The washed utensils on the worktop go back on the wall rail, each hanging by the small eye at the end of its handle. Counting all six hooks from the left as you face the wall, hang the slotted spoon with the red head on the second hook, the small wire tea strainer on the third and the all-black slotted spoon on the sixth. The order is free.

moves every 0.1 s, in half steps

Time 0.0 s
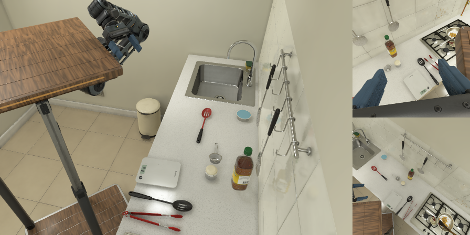C542 R456630496559557443436490424094e452650595

R498498496500500500460
R508500493500500500460
R519506487500500500460
R543518479504498501500
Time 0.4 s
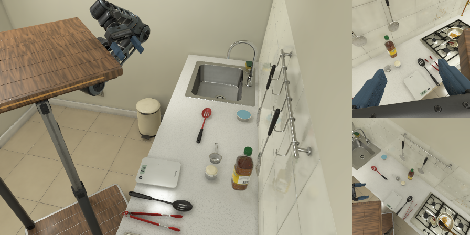C542 R460632494559557443436490424094e453650594

R567532472507494500500
R587552472513490502500e535514479
R600570482522486504500e535512476
R601584495532480504462e526500482
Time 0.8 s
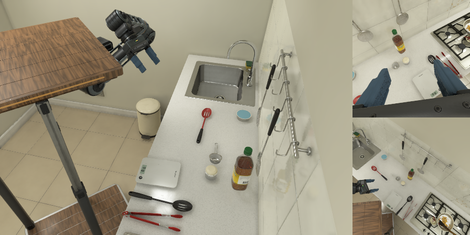C542 R480645490561566456443499418074e460653590

R596592511538478503500e517494483
R589596521539480501500
R584602527536484502500e489482502
R578606535534492500500e483494510
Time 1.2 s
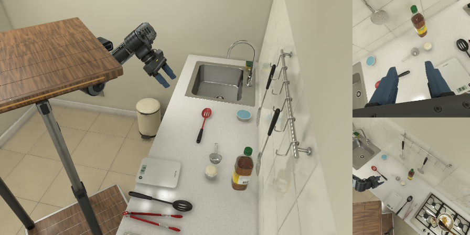C542 R500668495564576485454521414050e462651588

R572606540532502501500
R568608540529514501500
R565608540524524501500
R561608542519532501500
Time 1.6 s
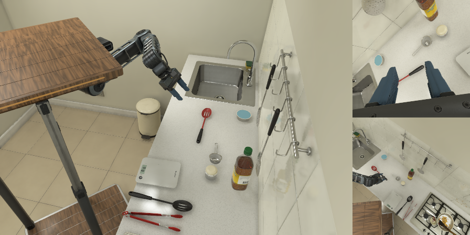C542 R516692503561578492443537426050e460662592

R558610545516534502500
R555612547513536502500
R550612547509540504500
R547610547505542506500
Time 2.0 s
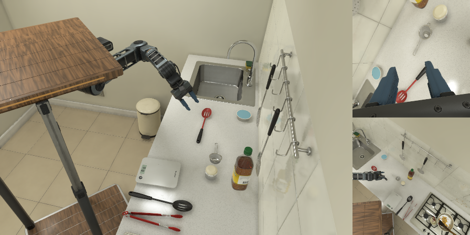C542 R528717514555581482424541449050e451681599

R545610548503542510500
R540610547497546515500
R534608545491548518500
R528602546489550522500e502556487
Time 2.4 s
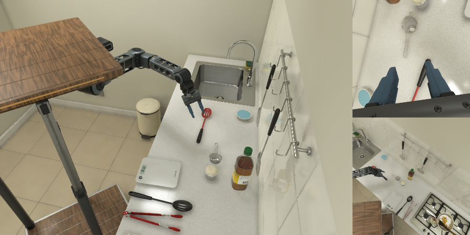C542 R536742525535586463407529478050e445694601

R522598544487552525500e525556473
R519590539487552528500e548544461
R514578535491552528500e567532450
R509566532492544524500e565524449
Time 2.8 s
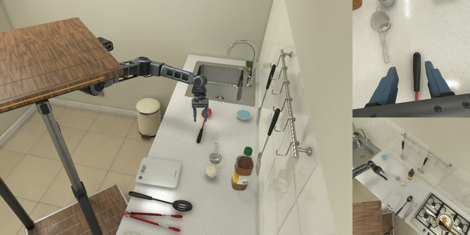C542 R540761533500585448401508514050e454704593

R507556525496532519500
R504542518499520512500
R503528510501510506500
R499514504
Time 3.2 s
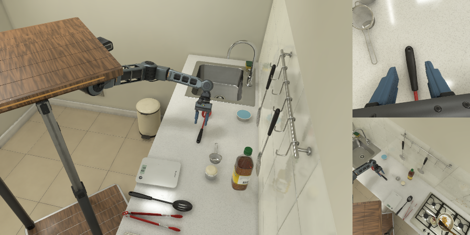C542 R541770537486584447404500526050e462707585

R497502500502500501500
hold
R500496500
hold
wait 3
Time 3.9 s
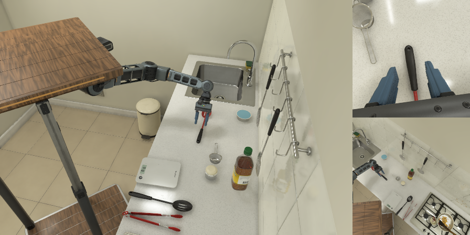C542 R541770537486584447404500526050e463707585

R497494498
hold
hold
R500498503500500500482
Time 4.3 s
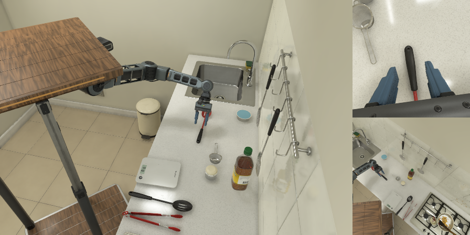C542 R541770537486584448403500526050e462707585

R508510523506500499500
R517526545511500495500
R522544558516500495500
R520556557519502494500
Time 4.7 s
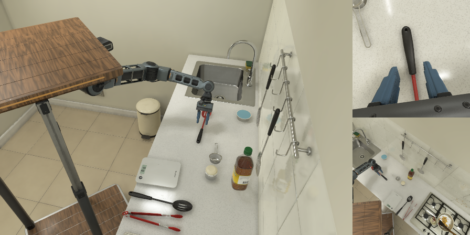C542 R545778547488588455404500526040e464707583

R515560541515502496500
R509558524510500497500
R503544510
R500524503
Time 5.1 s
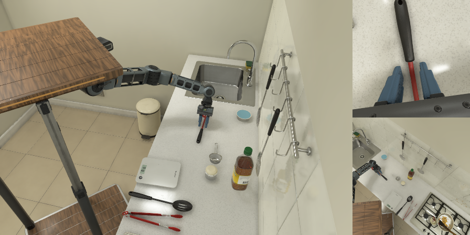C542 R547789552489591460404500527032e467710579

R500508500
hold
R498498499
R498498499501500498468
hold
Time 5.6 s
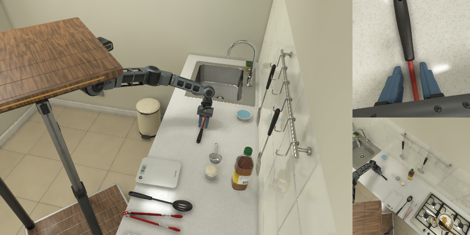C542 R547791552489591461404500527032e467711579

hold
hold
hold
hold
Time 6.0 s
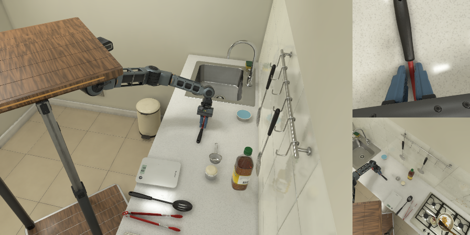C542 R547791552489591461404500527013e467711579

hold
hold
hold
hold
R498472499
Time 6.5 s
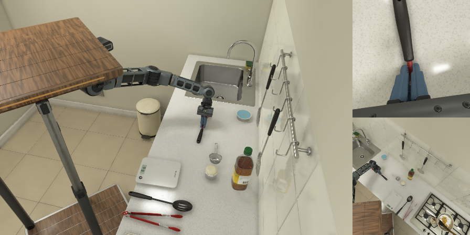C542 R547790552489591461404500527008e467711579

R498446499
R498418499
R498402499
R497412500
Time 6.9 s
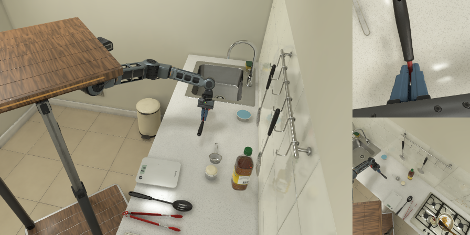C542 R547772552490592461404501527008e465703584

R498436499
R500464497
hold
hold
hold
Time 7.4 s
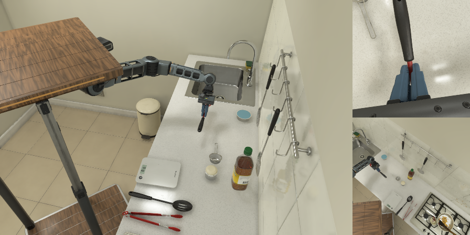C542 R547767552489591461404501527008e465699586

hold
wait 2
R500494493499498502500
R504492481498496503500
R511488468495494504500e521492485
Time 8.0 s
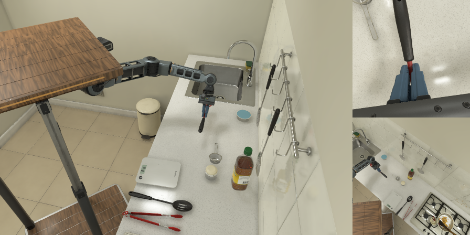C542 R548766549489591459403499525008e466699585

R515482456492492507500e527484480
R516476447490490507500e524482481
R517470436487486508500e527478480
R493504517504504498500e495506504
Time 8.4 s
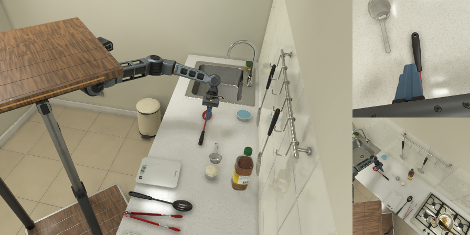C542 R552762539487587452402496519000e471695581

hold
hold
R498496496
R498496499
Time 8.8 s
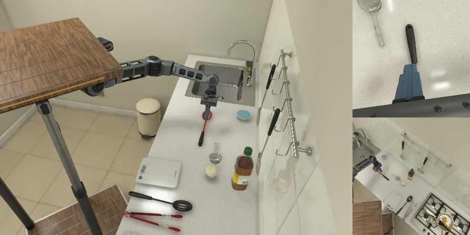C542 R550764545487589456403497523000e469697582

R496496495500500500540
R493498485496500499540
R485502469493500500540
R478512449490500500540
